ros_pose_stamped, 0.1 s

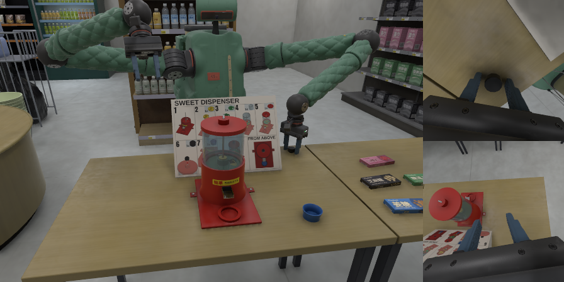R 664 -430 393, 57 1 -82, 2 -100 0, 50. L 599 171 15, 0 0 -100, -93 -37 0, 48. Camera 1517 -506 556, -86 28 -42, 31 95 -1
right_pose: {position: {x: 0.6641, y: -0.4299, z: 0.3925}, orientation: {x: -0.954, y: -0.010, z: -0.299, w: 0.002}}
right_gripper: {position: 0.0501}
left_pose: {position: {x: 0.5991, y: 0.1709, z: 0.0151}, orientation: {x: 0.828, y: -0.560, z: -0.003, w: 0.000}}
left_gripper: {position: 0.0475}

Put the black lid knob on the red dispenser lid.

right_pose: {position: {x: 0.6644, y: -0.4297, z: 0.3924}, orientation: {x: -0.954, y: -0.010, z: -0.299, w: 0.002}}
left_pose: {position: {x: 0.5991, y: 0.1710, z: 0.0151}, orientation: {x: 0.828, y: -0.560, z: -0.002, w: 0.000}}
left_gripper: {position: 0.0220}
